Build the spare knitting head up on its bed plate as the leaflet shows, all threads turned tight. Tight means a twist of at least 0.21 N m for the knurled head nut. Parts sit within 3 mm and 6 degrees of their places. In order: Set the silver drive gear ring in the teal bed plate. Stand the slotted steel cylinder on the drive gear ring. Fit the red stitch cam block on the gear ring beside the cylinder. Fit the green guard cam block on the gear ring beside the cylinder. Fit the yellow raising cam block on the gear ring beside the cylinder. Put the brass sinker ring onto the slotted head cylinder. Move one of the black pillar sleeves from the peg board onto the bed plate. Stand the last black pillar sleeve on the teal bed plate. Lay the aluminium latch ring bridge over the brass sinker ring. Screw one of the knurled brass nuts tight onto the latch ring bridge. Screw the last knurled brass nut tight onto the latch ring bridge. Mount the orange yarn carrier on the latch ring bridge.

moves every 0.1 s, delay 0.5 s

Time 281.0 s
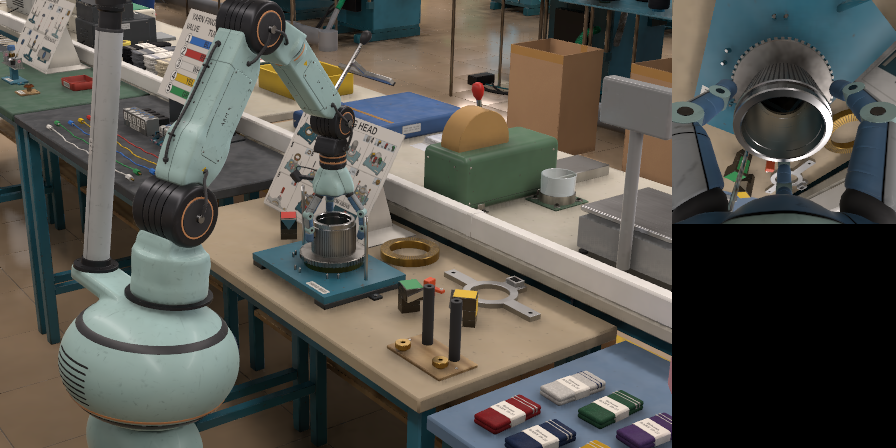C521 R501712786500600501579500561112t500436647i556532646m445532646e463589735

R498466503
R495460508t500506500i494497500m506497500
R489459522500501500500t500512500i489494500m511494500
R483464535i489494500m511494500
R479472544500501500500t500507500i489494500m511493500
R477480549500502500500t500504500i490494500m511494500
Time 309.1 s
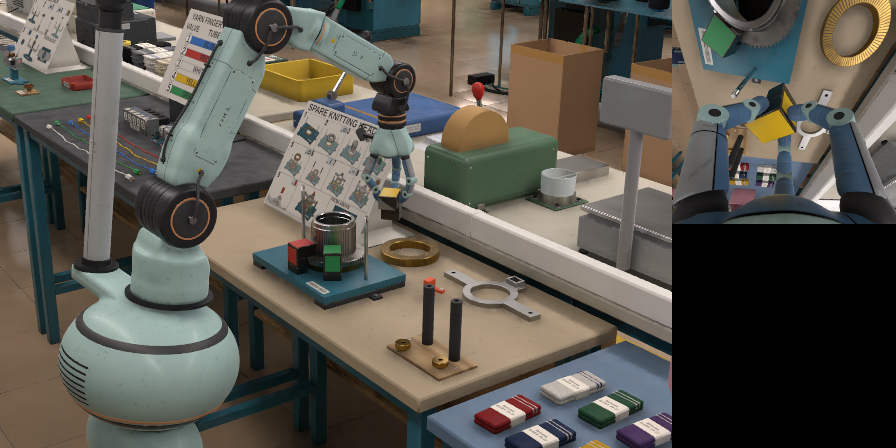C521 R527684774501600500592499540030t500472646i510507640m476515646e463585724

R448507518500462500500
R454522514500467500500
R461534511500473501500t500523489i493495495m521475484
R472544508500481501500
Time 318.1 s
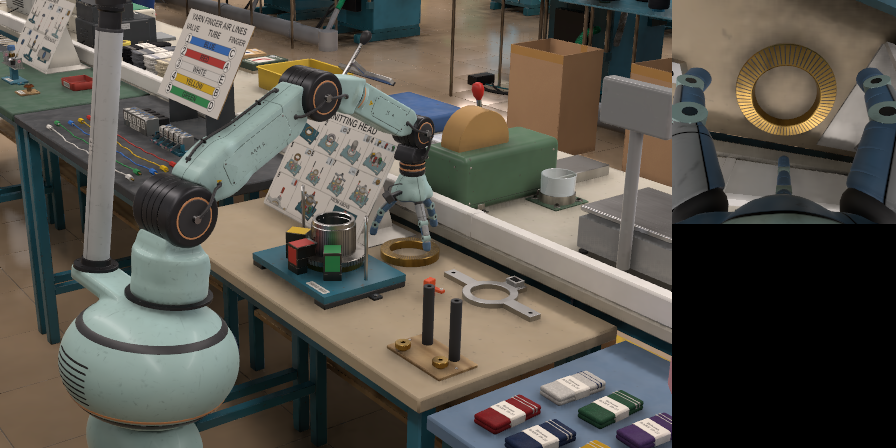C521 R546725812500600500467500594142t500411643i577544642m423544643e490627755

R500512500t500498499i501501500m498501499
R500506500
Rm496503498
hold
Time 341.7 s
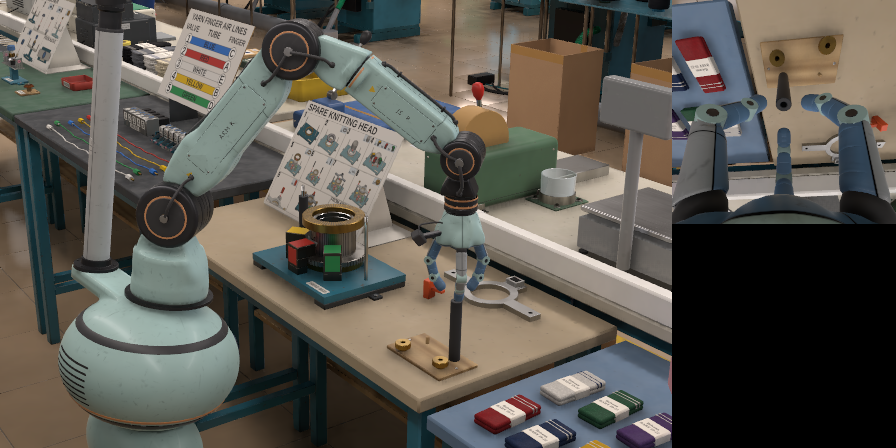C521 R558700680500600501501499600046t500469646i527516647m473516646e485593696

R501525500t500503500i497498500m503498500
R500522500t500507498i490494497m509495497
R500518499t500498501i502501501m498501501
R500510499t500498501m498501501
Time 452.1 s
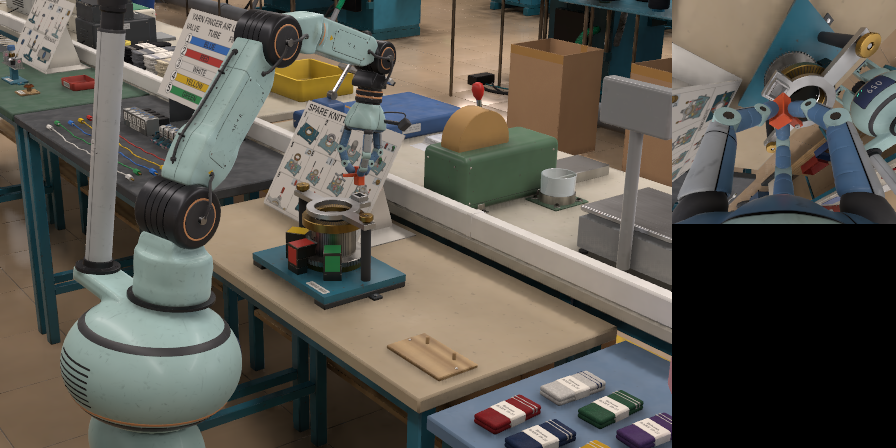C521 R515680796487598484425480437016t500484646i513507645m484507647e471596740

R492500511 B500487500
R492500511 B500486500
R491500512t499513493 B499485500
R491500512t499513494 B499484500
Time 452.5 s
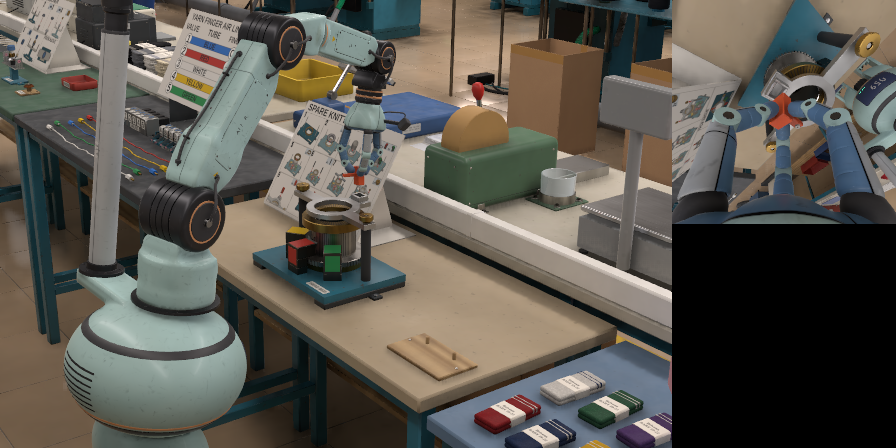C521 R515680796487598484425480437016t500485645i513507645m484508646e473597738

R490500512 B500484500
R490500513 B500484500
R491500514t499512494i492496496 B500484500
R490500514 B500483500
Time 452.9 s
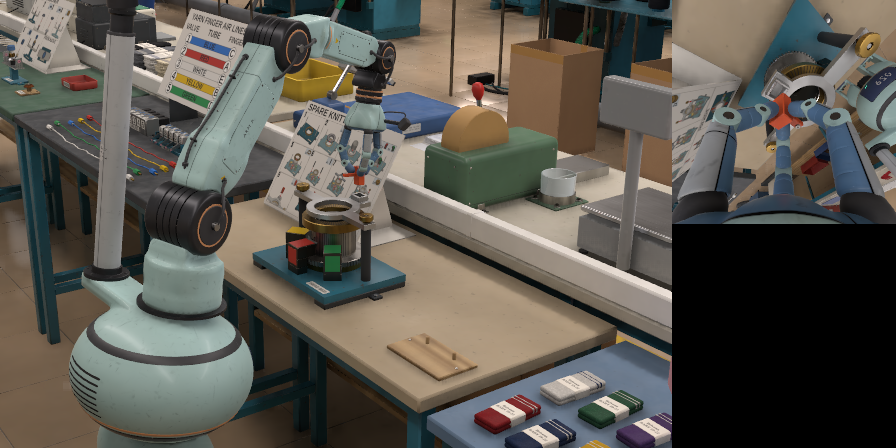C521 R515680796487598484425480437016t500485645i513507646m484508646e476599735

R490500513t499511494i493497497m515488490 B499483500
R491500513 B499483500
R490500514t499511494i494497497 B500483500
R490500513t499512494i493497497 B500484500
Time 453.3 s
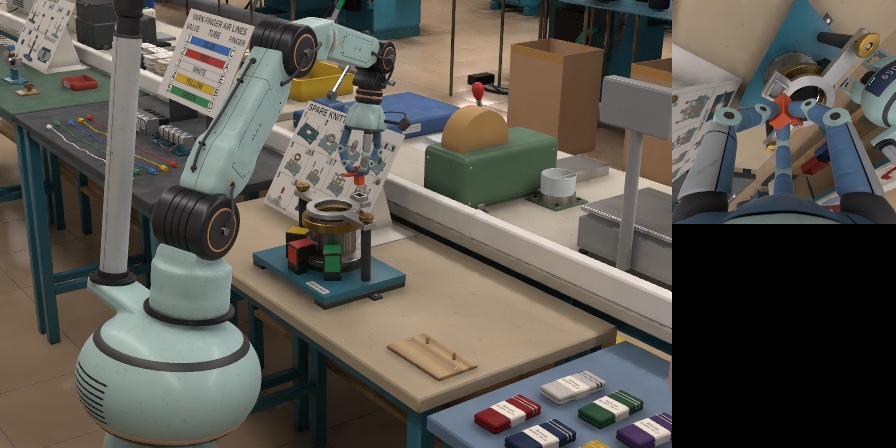C521 R515680796487598484425480437016t500485646i513507646m484508646e479600733

R491500513t499512494i493496497m516488490 B500484500
R491500512t499513493i492496496m516488489 B499485500
R492500511t499513494 B499485500
R491500511t499512494 B500486500
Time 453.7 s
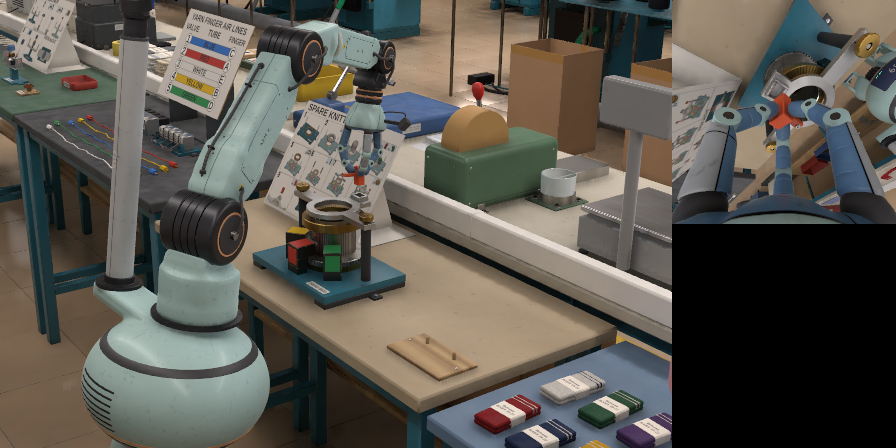C521 R515680796487598484425480437016t500485645i513507646m484508646e483603731

R492500511t499513494m517488489 B500487500
R493501510t499513493 B500488500
R493500510t499512494 B500488500
R494500508t499512494 B500489501
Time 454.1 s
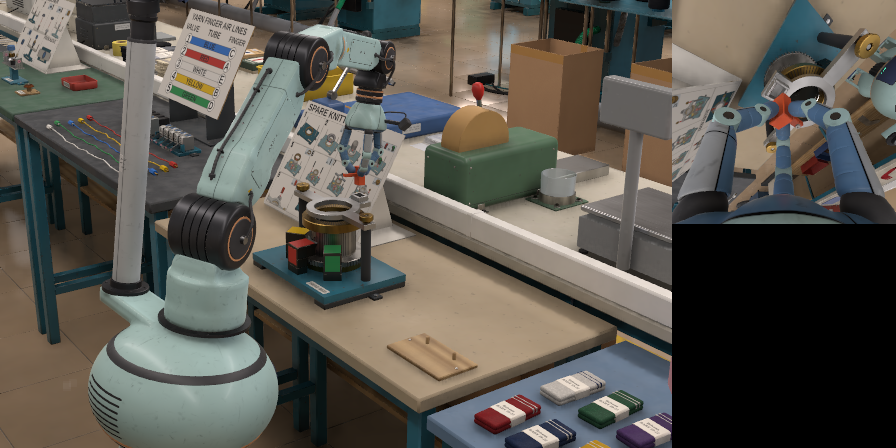C521 R515680796487598484425480437016t500485645i513507646m484508646e486605728

R495500507t499512494i492497497m516488489 B500491500
R495500507t499512494 B500492500
R496500506t499512494 B499493500
R496500505t499512494 B499494500
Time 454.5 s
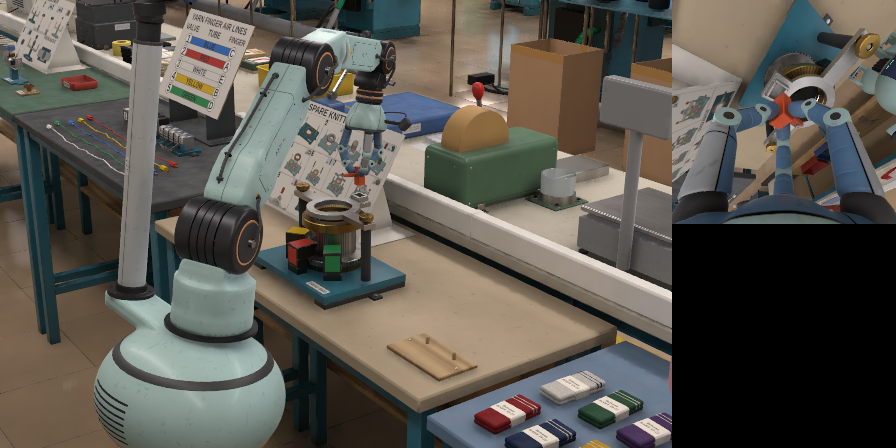C521 R515680796487598484425480437016t500485645i513507646m484508646e488608727

R497500503t499512494 B500495500
R498500503t499511495 B500497500
Rt499511495i493497497 B500498500
R499500501t499511495
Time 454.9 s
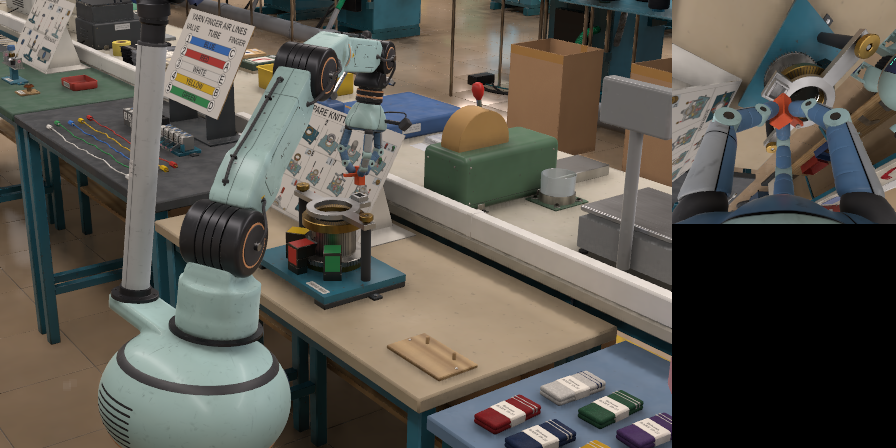C521 R515680796487598484425480437016t500485645i513507646m484508646e489610726

Rt499511495m516488490
Rt499511495
hold
Rt499510495i493498497m515489490
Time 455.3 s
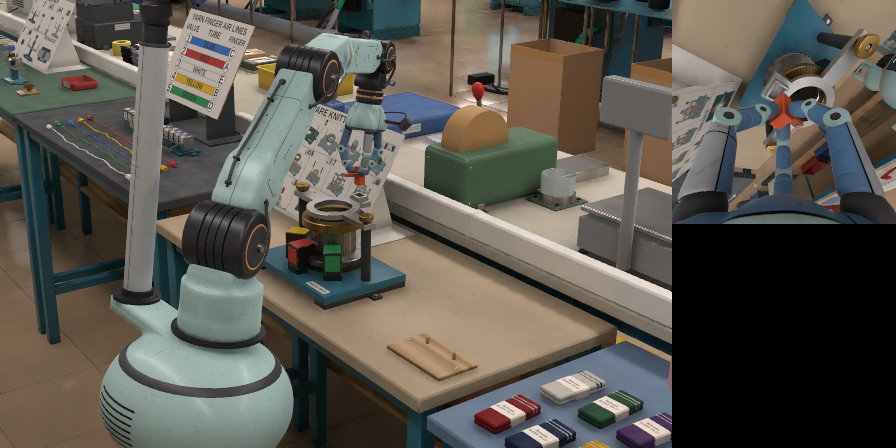C521 R516680796487598484425480437016t500485646i513507646m484508646e490610726

Rt499510495i494498497
Rt499510495
Rt499510495i494499498
Rt499511495i493498498
Rt499511494i492498497m516488489
R500501500500499501500t499511495
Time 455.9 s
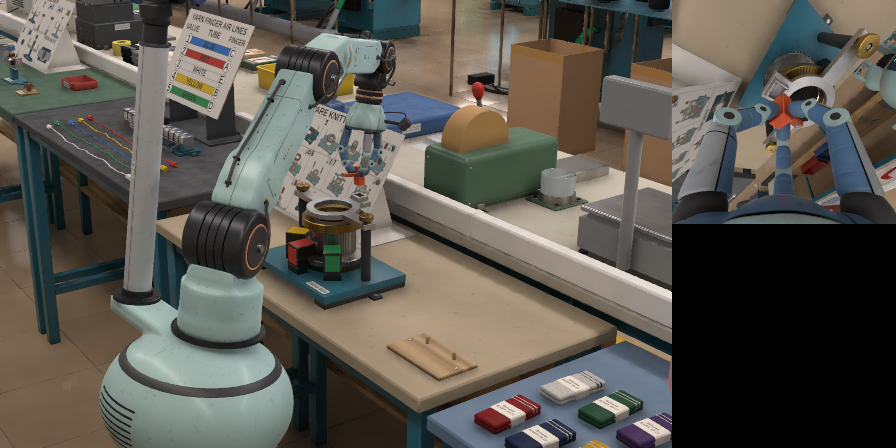C521 R515680796487598484425480437016t500485646i513507646m484508646e490610726

R501504501498495504500t499511495i493498497m516488490
R503508502497492506500t499510495
R504510503497491507500
R503509502497491507500
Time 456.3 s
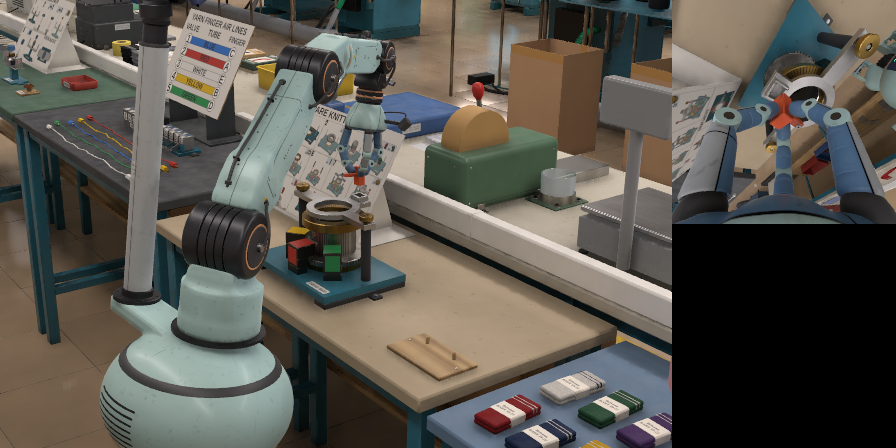C521 R515680796487598484425480437016t500485646i513507646m484508646e490610726

R501507501498494505500
R500506501t499510495m515489490
R500503502
R501502503
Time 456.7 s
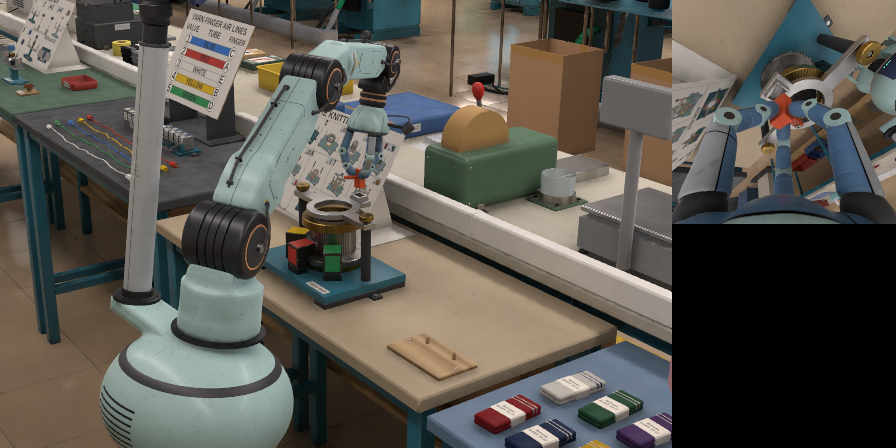C521 R516683796480596478435471430016t500485646i513507646m484508646e493617730

R501501503
R501501503501500499500
R499501500506500497500
R498501496511501496500
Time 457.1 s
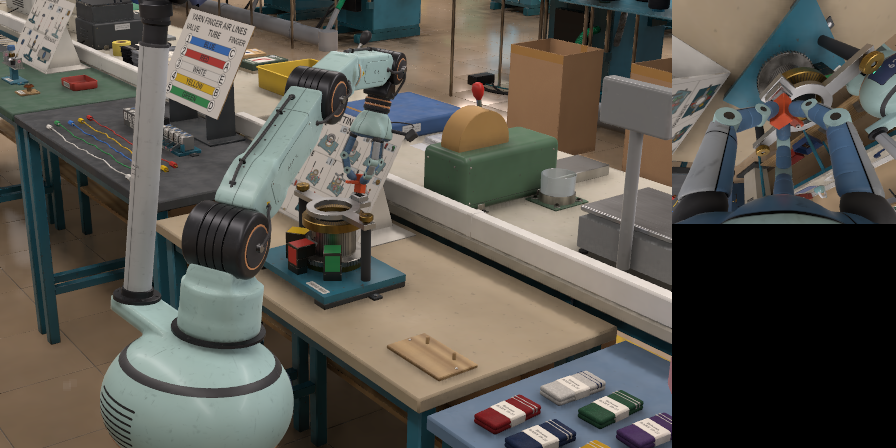C521 R516685797478595476438468428016t500485646i513507646m484508646e494623732

R498501494513501495500t499510495i491497497m516486489
R498502495513500495500t499511494i491496496m517486488
R498502497511500496500t499511495i490496496
R499502497508500497500t499511495
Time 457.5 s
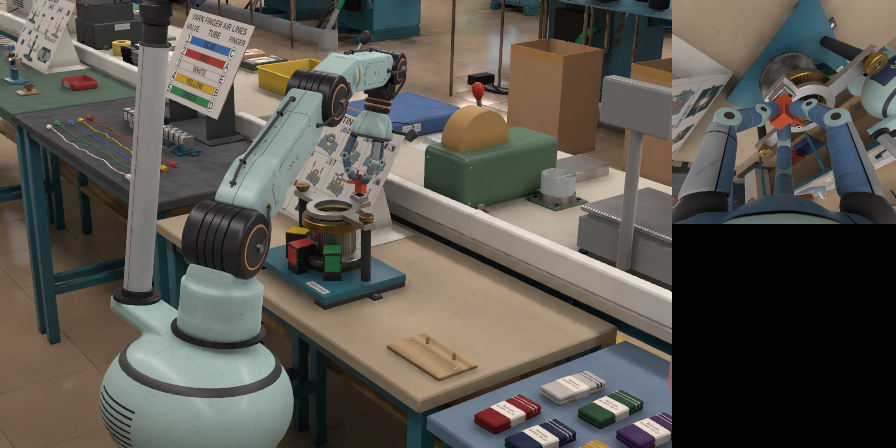C521 R517686798480596480438472427016t500485645i513508646m485509646e493620731

R499502498504500498500t499511495m518486488
R499503498t499511494m518487488
R500503499500500500500t499511494i491497496
R500503500t499510495i492497497m517488489
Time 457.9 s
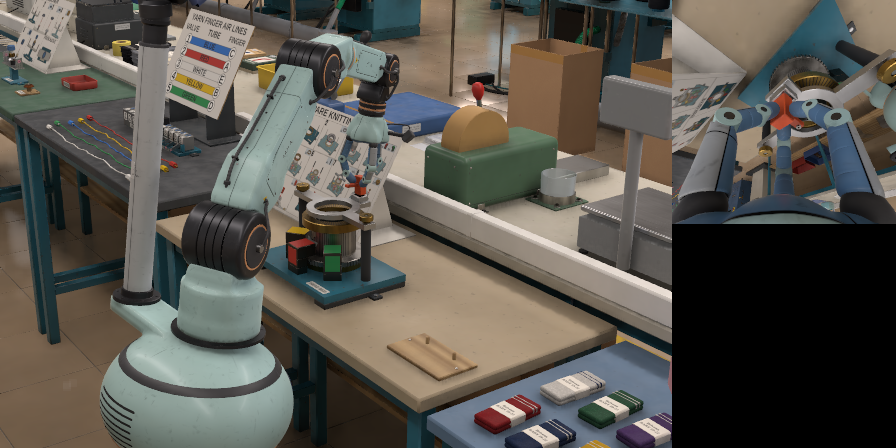C521 R516686796487599498436490424016t500486645i513508646m485509646e490604720

Rt499510495
Rt499511495i491497496m518487488
Rt499511495
Rt499511495
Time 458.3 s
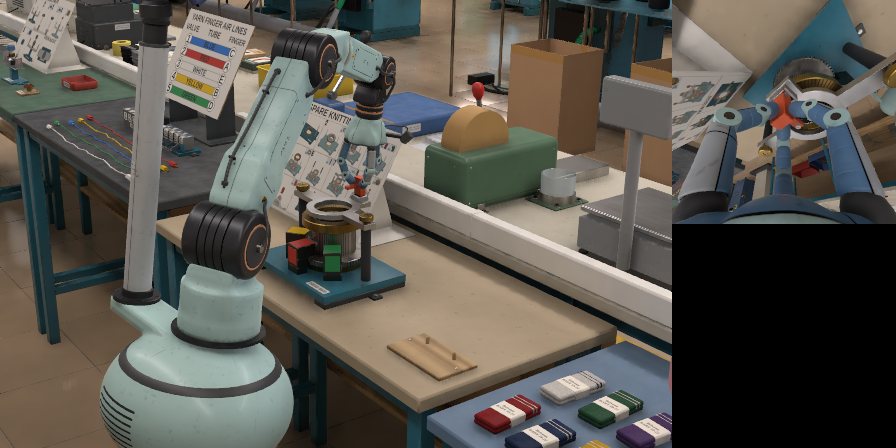C521 R516686795488599502436494424016t500485645i513508646m484508646e489601717

Rt499511495
Rt499511495
Rt499511495
Rt499511495
Rt499511495
R500502500t499511495m518488488
R500498499t499511495
R500494499t499511495
R500494499t499511494
Rt499511495
Rt499510495m518488489
Rt499510495
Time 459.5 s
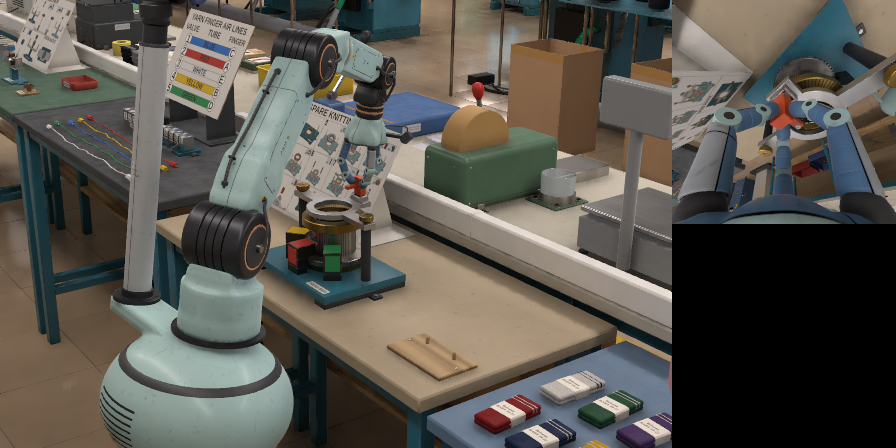C521 R516686795488599502436494424016t500485645i513508646m484508646e489601717

Rt499510495
Rt499510495i492498497
Rt499510495
Rt499510495m517488489
R500500501499500501500t499510495
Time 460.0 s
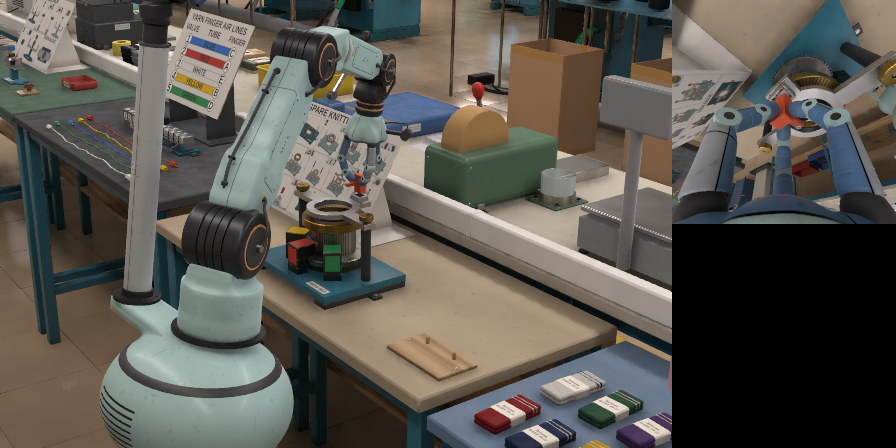C521 R516685795488599501436493424016t500485645i513508646m484508646e489601717

R500500502495500502500t499510495
R501500503491499504500t499510495
R502501504489499505500t499510496
R502501504489500505500t499510496
R501500503489500505500t499510495
R501501502491500504500t499509495
R501504502495500502500t499509496i493499498m516489490
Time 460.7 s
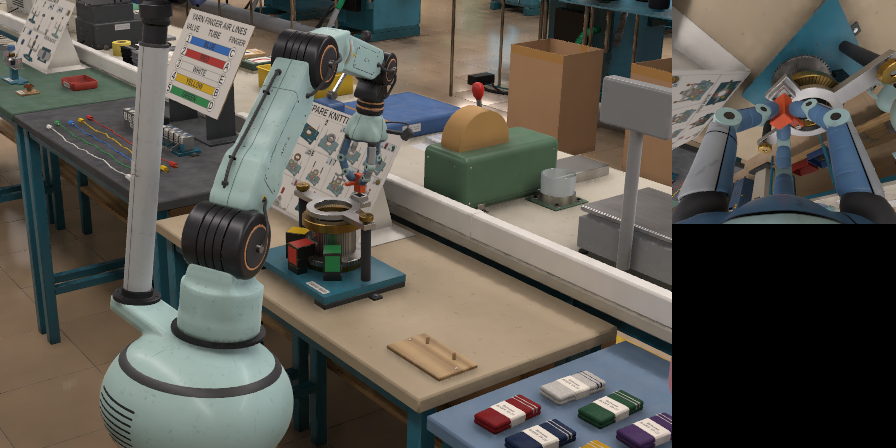C521 R516684795486599496436488424016t500485645i513508646m484508646e490606721

R500505501t499508496m515489490
R500504501t499509496i493498497m516489490
R500502503t499509496
R501501504t499508496i493499497
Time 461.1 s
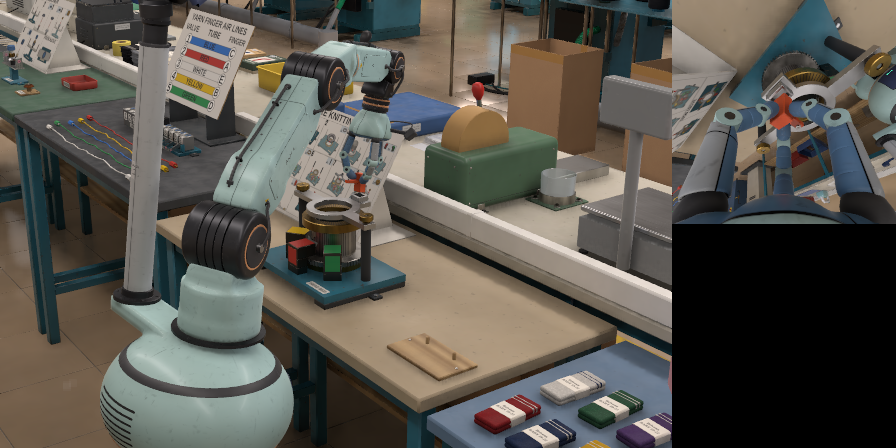C521 R516684796479596480438471427016t500485646i513508646m484508646e494619730

R501500503501500500500
R500501500506500498500
R498501496511500496500t499509496i493498497
R498501494513500495500t499509496i492497497
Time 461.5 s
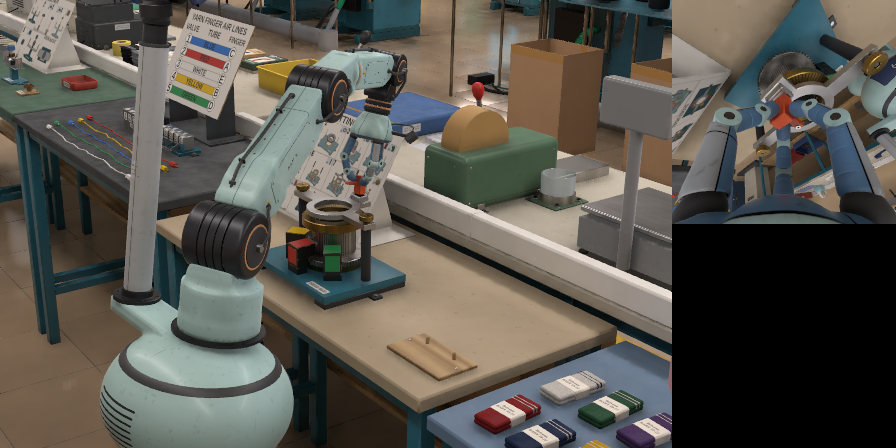C521 R516686797478595478438469428016t500485646i513508646m484508646e494622732

R498501495513500495500t499510495i491496496m517488489
R498500497511500495500t499510495
R499500497508500496500t499510495
R499502498505500498500t499509495i491497497
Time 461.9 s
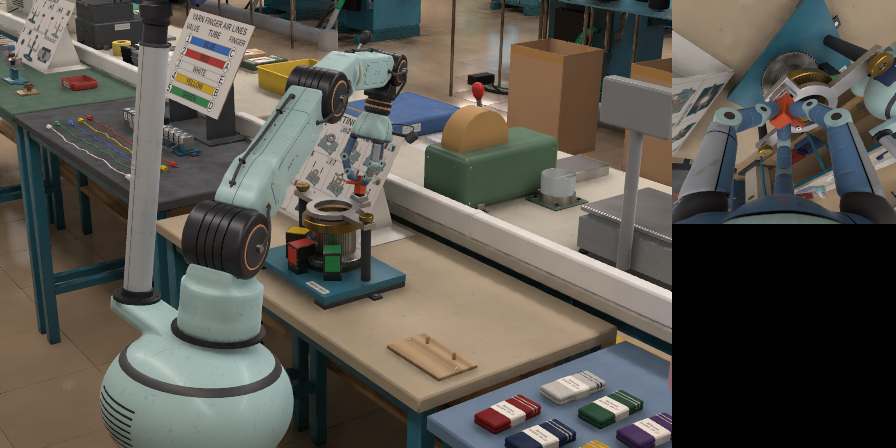C521 R516686797480596483438474426016t500485646i513508646m485509646e493614727

R500502498t499509495
R500502499t499509495
Rt499510495i491497496
Rt499510495
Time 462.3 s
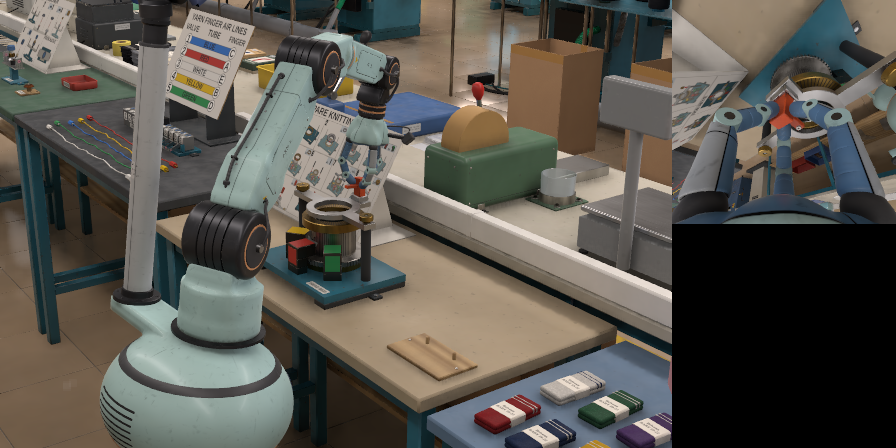C521 R516687796487599500437491423016t500485646i513508646m485509646e489602718

Rt499510495m518488488
Rt499510495
R500503500t499510495
R500506499t499510495
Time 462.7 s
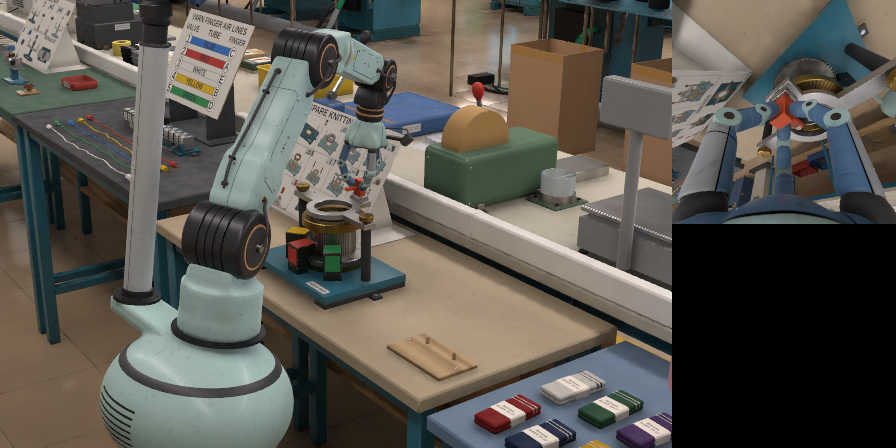C521 R516688795488599503437494423016t500485645i513508646m485508646e489601717

R500505499t499510495m519488488
Rt499511495i491496496
Rt499511495
Rt499510495
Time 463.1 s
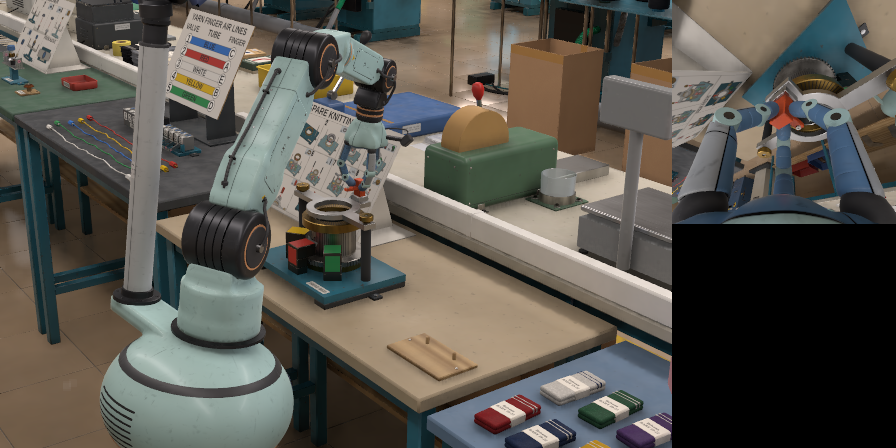C521 R516688795488599503437494423016t500485645i513508646m485508646e489601717

Rt499507496i493498497m514491492
Rt500502499i498499499m504497498
Rt500499500i501501500m499501500
Rt500497500i503502500m497502500
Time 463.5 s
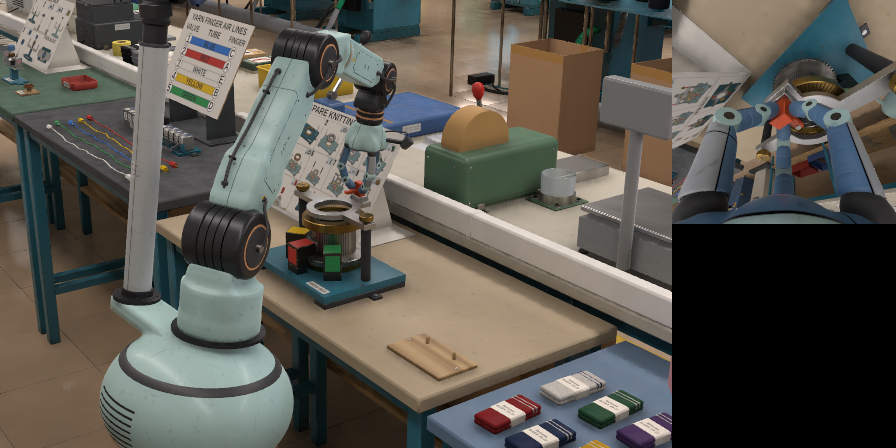C521 R516689795488599503437494423016t500485645i513508646m485508646e489601717

Rt500495500i506503500m495502500
Rt500487500i511506500m490506500
Rt500490501i509505501m489506500
Rm495503500
hold
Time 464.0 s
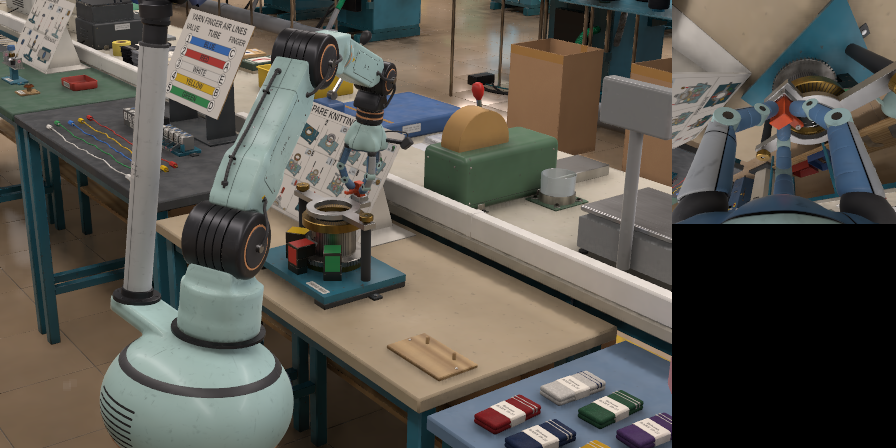C521 R516689795487599503437494423021t500482645i515509646m483510646e489601717

Rm502500500
hold
hold
R500490500
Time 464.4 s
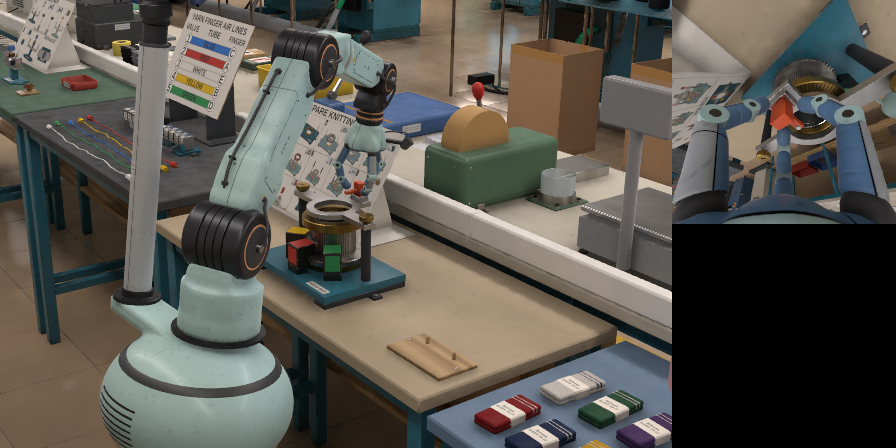C521 R516690795488599503437494423042t500472646i524514646m473515646e489601717

R499479500
R497469498
R494463495500500499500
R485462489499500497500
R476466484499500495500
R468472479498500494500
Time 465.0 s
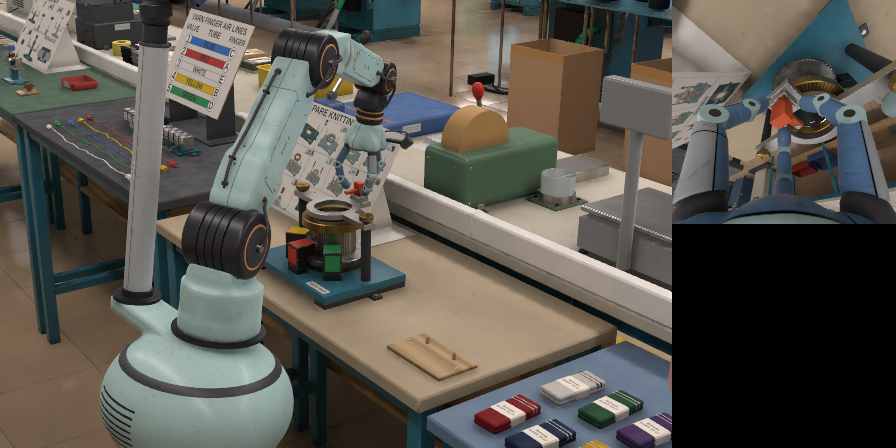C521 R516687795487599503437494423042t500471646i525514647m475515646e489600716

R466478477498500494500
R473485482499500495500
R482491488499500497500
R492496494
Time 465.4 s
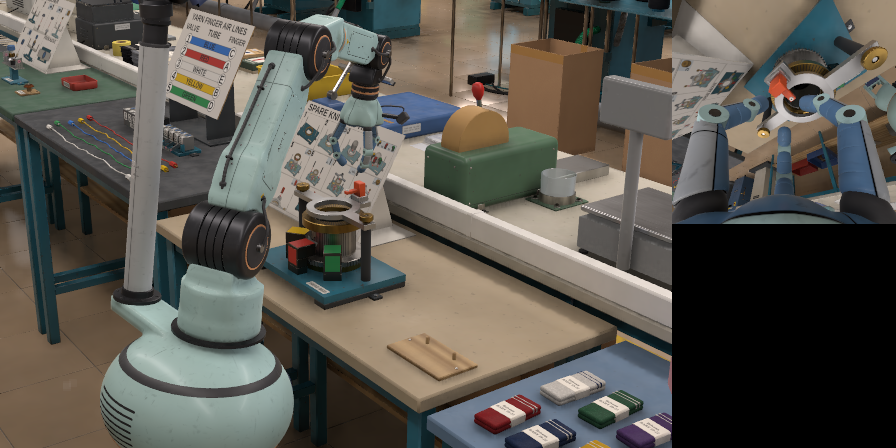C521 R511671791491600503436496423042t500471646i525514647m475515646e483592709

hold
R500500500
hold
hold
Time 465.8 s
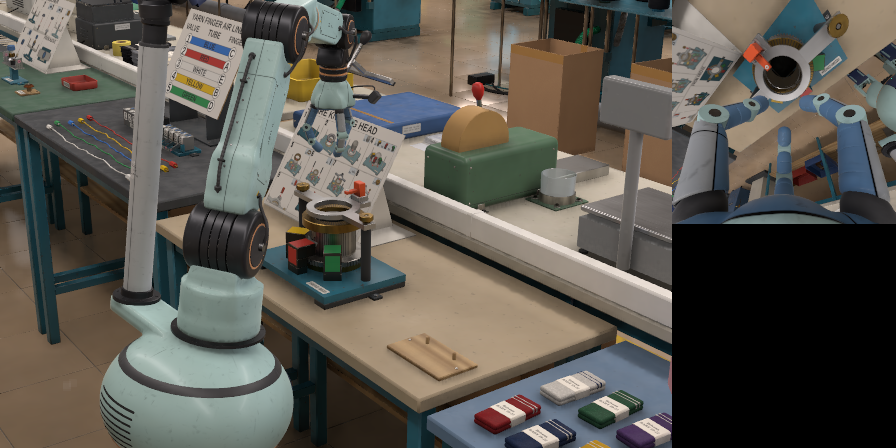C521 R498663783499600502436501423042t500471646i525514647m475515646e476585699

hold
hold
hold
hold
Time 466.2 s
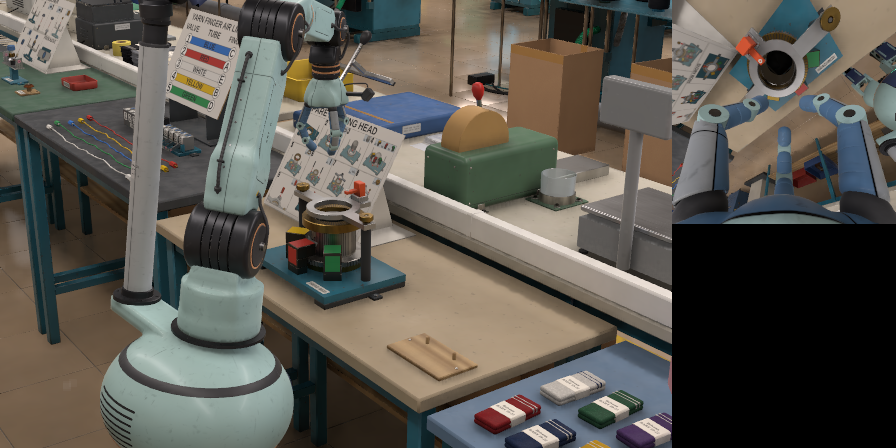C521 R497662782500600501436500423042t500471646i525514647m475515646e475584698

hold
hold
hold
hold
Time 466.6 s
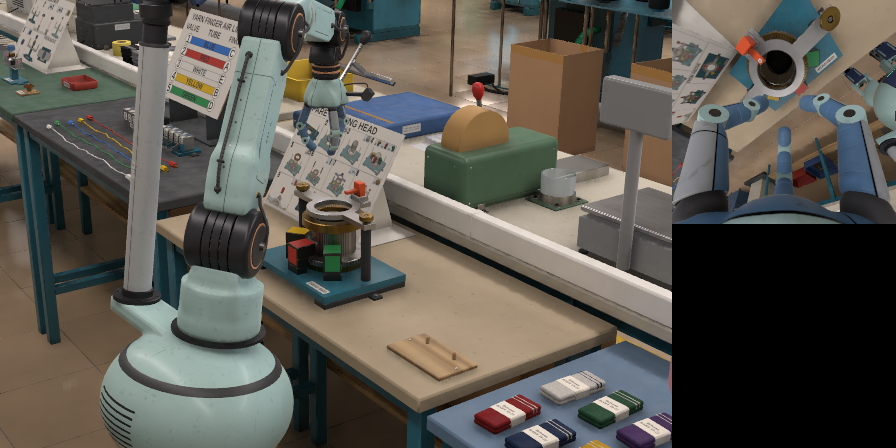C521 R497662782500600501436500423042t500471646i525514647m475515646e475584698

hold
hold
hold
hold
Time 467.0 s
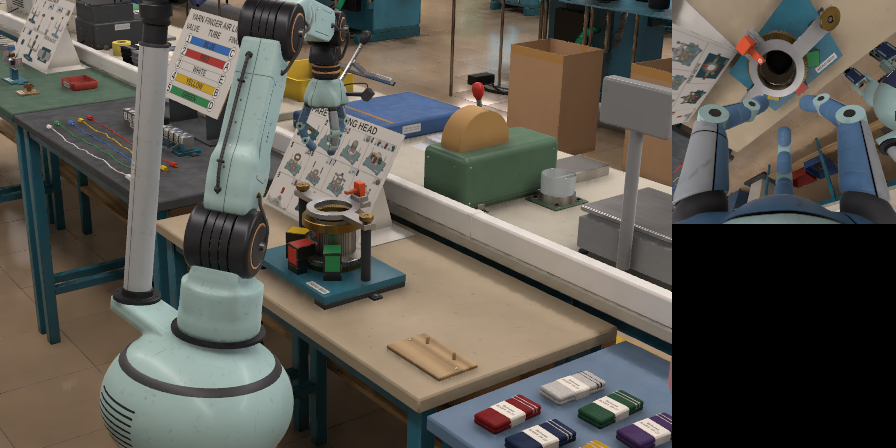C521 R497662782500600501436500423042t500471646i525514647m475515646e475584698

done
